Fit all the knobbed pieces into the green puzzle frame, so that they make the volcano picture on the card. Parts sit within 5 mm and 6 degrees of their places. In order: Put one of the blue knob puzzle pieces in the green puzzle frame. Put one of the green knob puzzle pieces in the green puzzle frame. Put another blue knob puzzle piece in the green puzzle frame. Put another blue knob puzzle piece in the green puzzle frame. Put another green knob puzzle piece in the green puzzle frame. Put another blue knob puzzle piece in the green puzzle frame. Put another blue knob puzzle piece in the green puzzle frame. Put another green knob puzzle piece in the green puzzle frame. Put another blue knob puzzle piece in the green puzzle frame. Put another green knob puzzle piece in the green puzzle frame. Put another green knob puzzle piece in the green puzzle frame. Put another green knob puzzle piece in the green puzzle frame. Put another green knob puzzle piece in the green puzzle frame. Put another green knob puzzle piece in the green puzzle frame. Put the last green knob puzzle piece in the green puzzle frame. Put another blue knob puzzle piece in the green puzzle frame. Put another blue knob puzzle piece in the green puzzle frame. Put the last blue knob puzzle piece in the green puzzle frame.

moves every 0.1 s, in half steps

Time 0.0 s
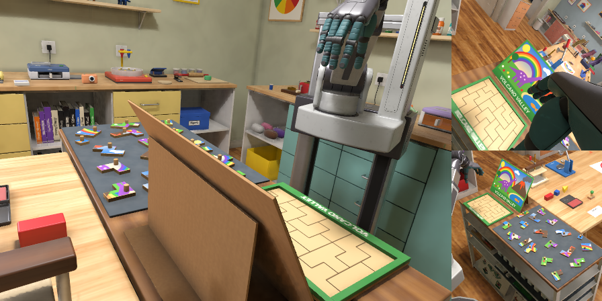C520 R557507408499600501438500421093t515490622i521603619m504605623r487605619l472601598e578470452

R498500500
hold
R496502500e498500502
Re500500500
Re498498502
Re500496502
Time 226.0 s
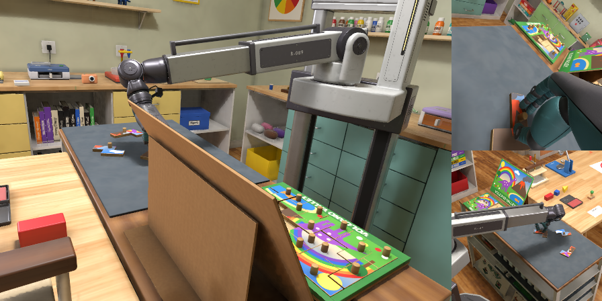C520 R454582460500600499573500431024t515528622i524567623m506567623r491531578l482532570e455527484

Rt500504500i500495500m500494499
hold
Rt500504500i500495499m500496500
Rt500503500i500495499m500496500
Rt500503500m500496500
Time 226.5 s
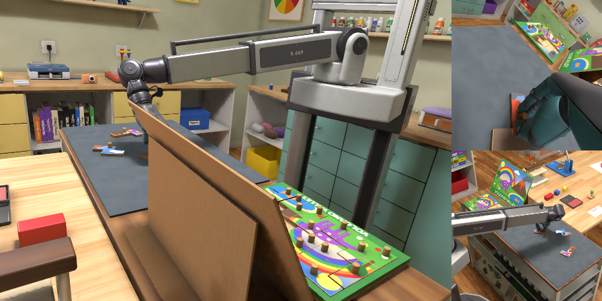C520 R454582460500600499573500431011t515533622i524559622m506559623r491531578l482532570e455527484

Rt500504500i500499500m500496500
Rm500496500
Rt500504500i500499500m500496500
Rt499502500i500496499m500495500
Rt499499500m500501500
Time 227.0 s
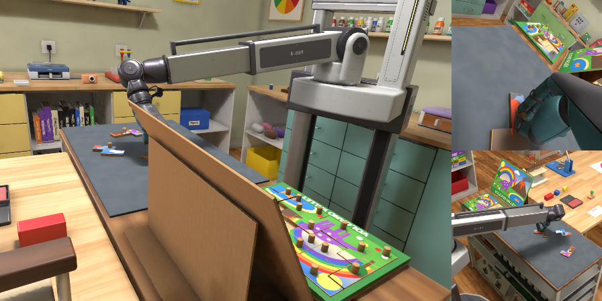C520 R454582460500600499573500431005t515536622i524558622m506555623r491531578l482532570e455527484

Rt500502499i500499500m500499499
Rt501506498m500498499r500499497l501499499
Rr500499496l501499497
R498498500i499499500r500499496l501499496
R498484500t500504499i499498499r500499496
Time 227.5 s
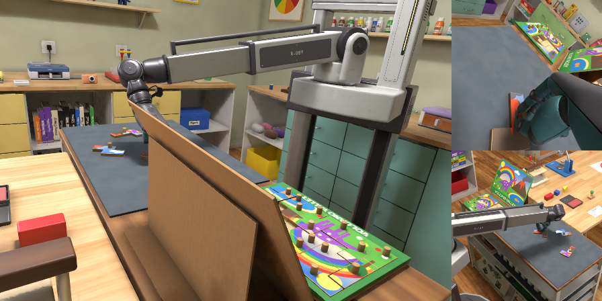C520 R454581460500600499573500431004t516537622i524558622m506554623r491530575l482531566e455527484

R502466498502502500500r500499496l501500498
R509452491502510500500
R518448482500518500500
R528462475500528500500
R535478470500534500500
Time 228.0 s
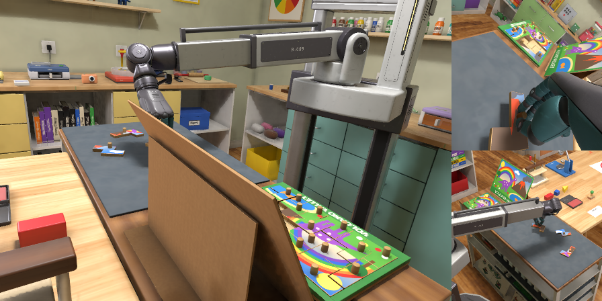C520 R459570456500600501561500420004t515537622i524558622m506554623r491529573l483531564e461517484

R537492466500536500500
R537498466500538500500
R537500466498538500500
R537500464498538500500
R535500464500538500500
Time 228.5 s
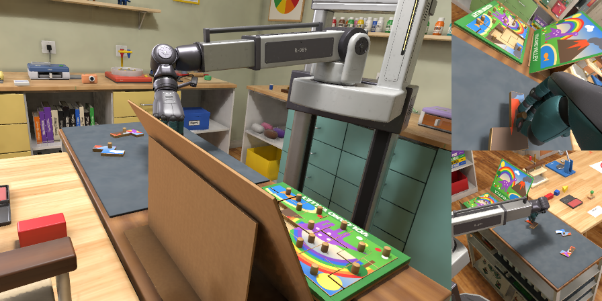C520 R469570447500600501529501404004t515537622i524558622m506554623r491529573l483531564e478516482

R535500464500538500500
R535500464500536500500
R535500464500536500500
R535500464498538500500
R535500464498538500500
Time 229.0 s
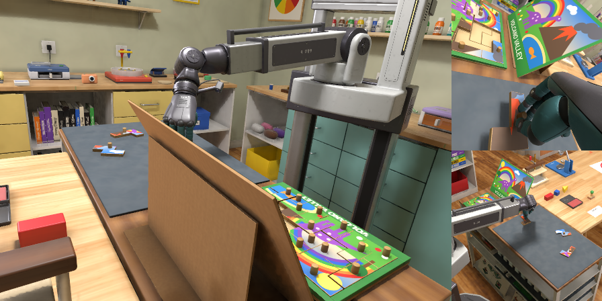C520 R478570437501600501495501400004t515537622i524558622m506554623r491529573l483531564e495516477

R535500464500536502500
R535500464500536502500
R535500464500538500500
R535500466500538500500
R537500466500538500500
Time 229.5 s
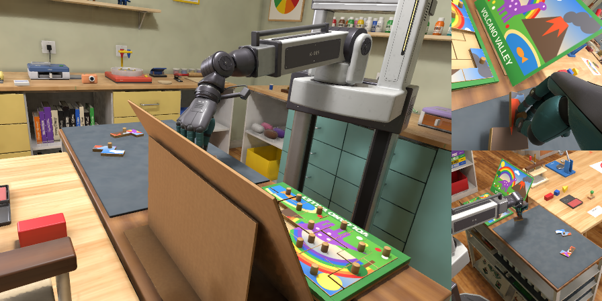C520 R486570429500600501464501407004t515537622i524558622m506554623r491529573l483531564e512515470

R537500466500538500500
R537500466500538500500
R537500466500536500500
R537500468500536500500
R537500470500538500500
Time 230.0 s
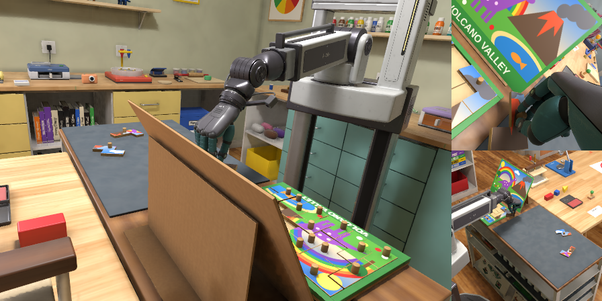C520 R497570419501600501432501427004t515537622i524558622m506554623r491529573l483531564e528515461

R537500470500538500500
R539500470500538498500
R539500472500538498500
R542500474500538500500
R542500474500538500500
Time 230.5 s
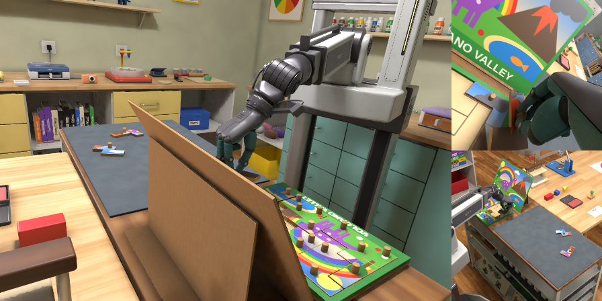C520 R508570411501600501411501455004t515537622i524558622m506554623r491529573l483531564e542515449

R542502476500538500500
R542502478500538498500
R544504479500536498500
R540510482500532498500
R535518486502528500500
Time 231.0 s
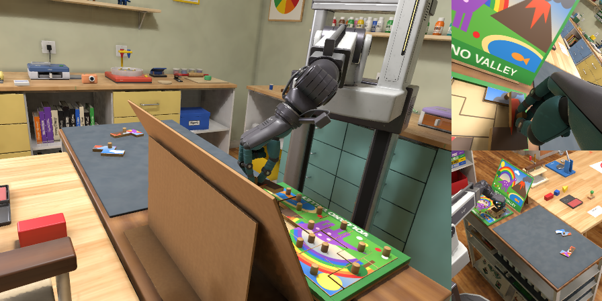C520 R520571406501600500401501486004t515537622i524558622m506554623r491529573l483531564e555516437

R523522492502520500500
R514522495500512498500
R504516498
hold
R498500500
hold
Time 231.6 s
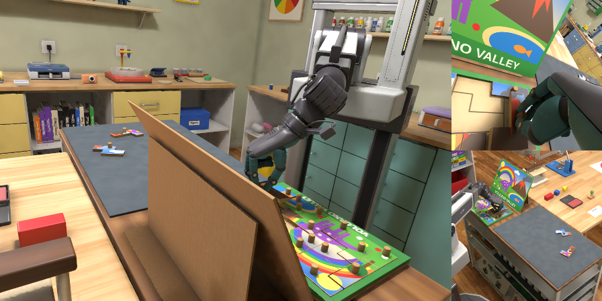C520 R523575405502600500400502494004t515537622i524558622m506554623r491529573l483531564e558520433

hold
hold
hold
R496500500
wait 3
R498506500506498501500
R498514500512498501500
R498518500
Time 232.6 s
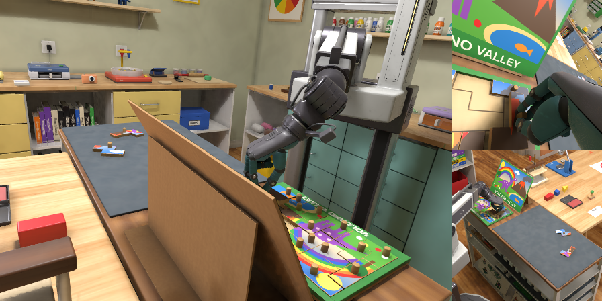C520 R522576405501600504400501493004t515537622i524558622m506554623r491529573l483531564e558521432

R498520500504500500500
R498518500
R498516500
R496510504
R497506506
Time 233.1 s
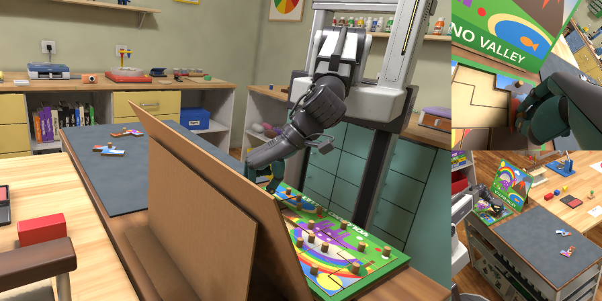C520 R522581405501600506400502493004t515537622i524558622m506554623r491529573l483531564e558524431

R498504504
R498506502
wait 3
Rt500501499i500499500r500500499
Rt500499500i500499500m500499500r500500501
Ri500501500m500501500r499500500
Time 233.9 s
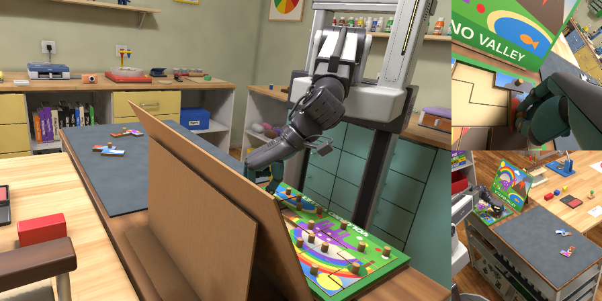C520 R522582406501600506400502493005t516537622i524559622m506554623r492529573l483531564e558525432

Rr500500499
Rt500499500i500501500m500502500r500500499
Rt500498500i500501500m500502500
Rt500495500i500505500m500506500
Rt500493500i500509501m500511500r500501502l500500502
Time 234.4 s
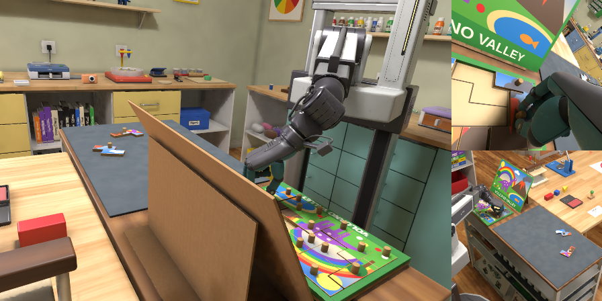C520 R522582406501600506400502493010t515534622i524562622m506557623r491530573l483531564e558525432

Ri500509501m500510500r500501503l500500504
Rr500501503
Rt500498500i500501500r500501502
Rr500501501l500501502
R498490500i500498500l500501502
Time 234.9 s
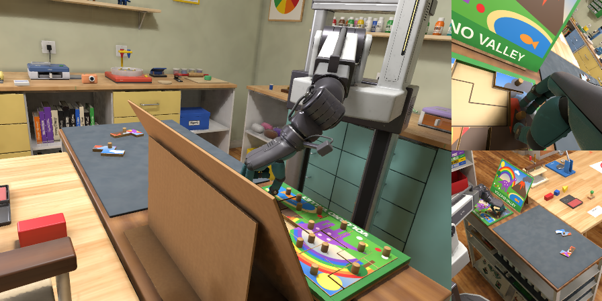C520 R522582406501600506400502493025t515528622i524570623m506567623r492531577l482532569e558525432

R498474500i500498500r500500501l500501502
R485460508i500497500l500501502
R462454522
R439460536498500500500
R418474547
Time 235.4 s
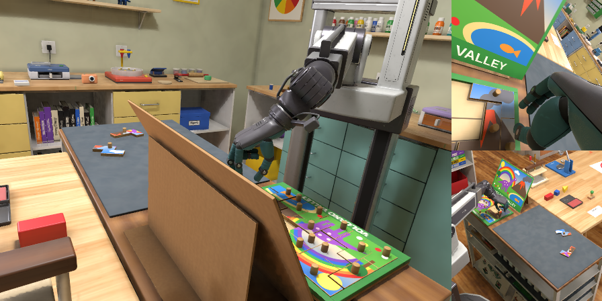C520 R513572412501600505400502493024t515528622i524567623m506567623r492531579l482532570e552517436

R407486554
R405494556498498502500
R405500556
R403502556
R405502556
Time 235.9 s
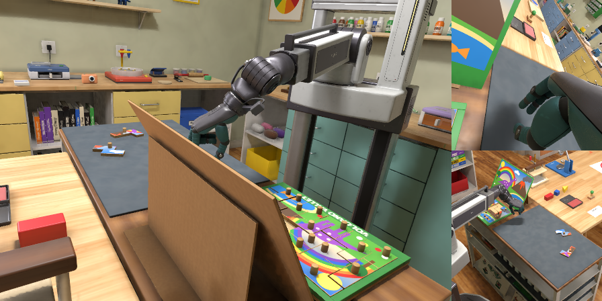C520 R488570427501600504400502492024t515528622i524567623m506567623r492531579l482532570e532516449

R405502556498500502500
R403500556
R403500554
R405502554498498500500
R405502556
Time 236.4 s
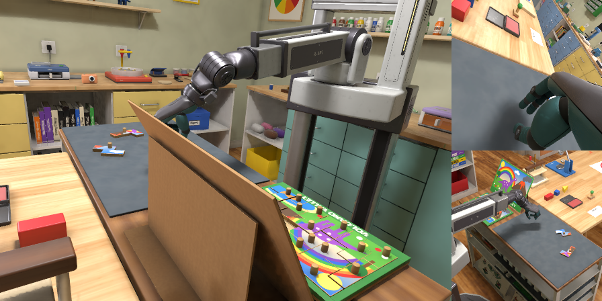C520 R463570442501600502400502491024t515528622i524567623m506567623r492531579l482532570e511516462

R405500556
R405500554500500502500
R405502554498500502500
R405502556
R405502556
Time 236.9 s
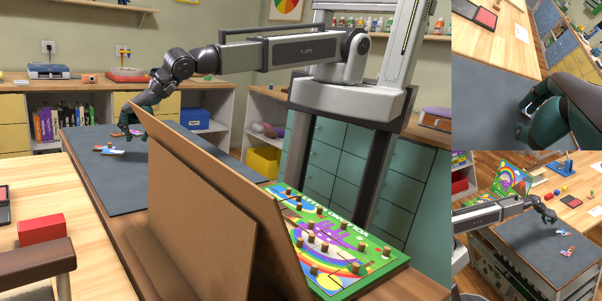C520 R438570458501600501400501490024t515528622i524567623m506567623r492531579l482532570e489516474

R405502554500498502500
R413508549498498502500
R424516544
R443522534
R464524520
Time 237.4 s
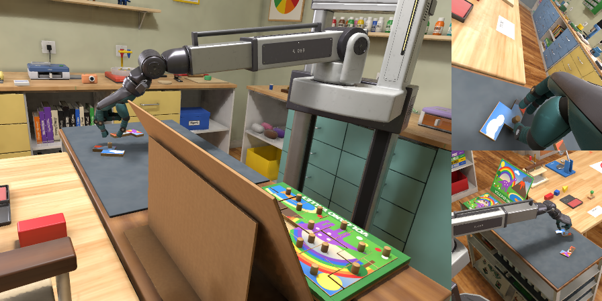C520 R419574469501600500401501489024t515528622i524567623m506567623r492531579l482532570e470519484

R485520508
hold
R500502500
hold
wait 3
R502500496
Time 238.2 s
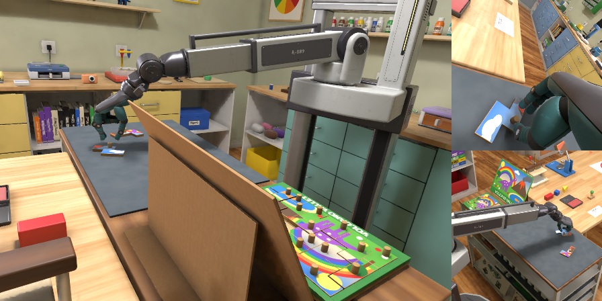C520 R418576470500600500401500489024t515528622i524567623m506567623r492531579l482532570e468522485

hold
hold
hold
R498506500
R498516500
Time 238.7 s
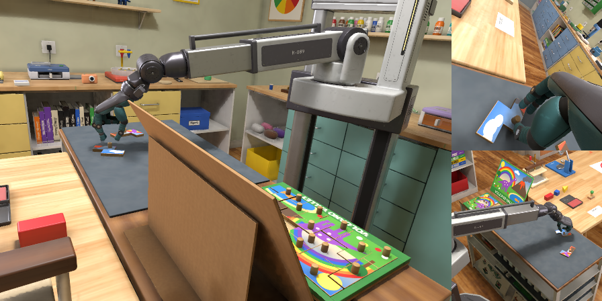C520 R418577470500600500401500489024t515528622i524567623m506567623r492531579l482532570e468522485

R500522500
R500524500
R500518500
R500512500
R500506498
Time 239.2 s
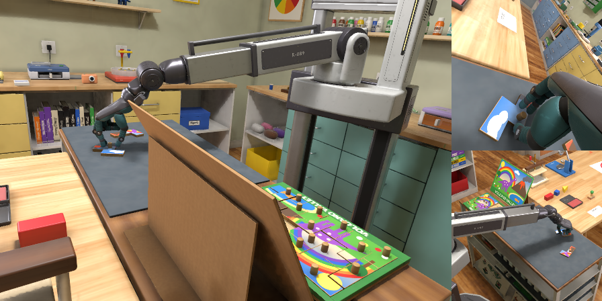C520 R418582470500600500401500489024t515528622i524567623m506567623r492531579l482532570e468526485

hold
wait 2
Rt500503500i500497500m500497500
Rt500504500i500495500m500495500
Rt500504500
Rt500504500i500495499m500495500
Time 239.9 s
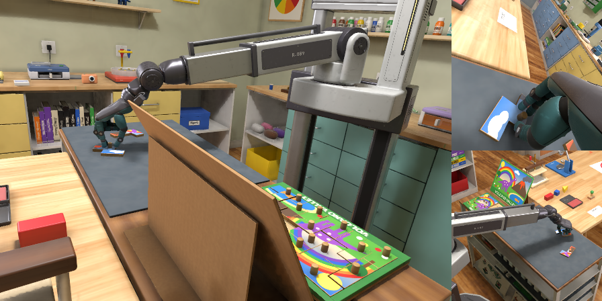C520 R418582470500600500401500489016t515531622i524563623m506563623r492531579l482532570e468527485

Rt500504500i500495499m500495500
Rt500504500m500495500
Rt500504500i500499500m500495500
Rt500503500i500498500m500495500
Rt500499500i500496499m500499500
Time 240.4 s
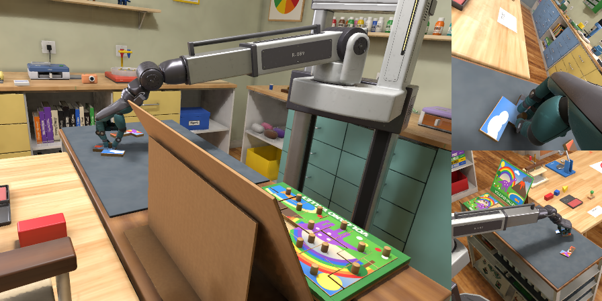C520 R418582470500600500401500489006t516536622i524558622m506556623r492531579l482532570e468527485

Ri500495499m500501500
Rt500503499i499499500m500498499r500500499
Rt500507498i499500500m500496499r500499497l501499498
R500490500r500499496l501499497
R500472500m500497499r500499496l501499496
